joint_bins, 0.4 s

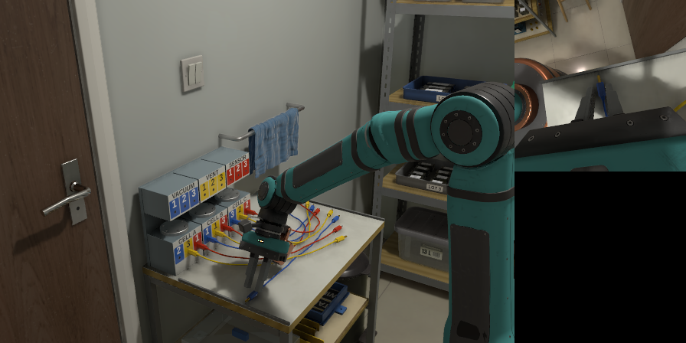R joints -4 3 124 33 67 58, 566 148 33, -17 49 -85, 95 33 0, 20. Base. Camera -283 763 769, 74 -55 -39, -61 -79 -2

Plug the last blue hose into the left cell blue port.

128 130 130 129 125 126 47 128 128 128
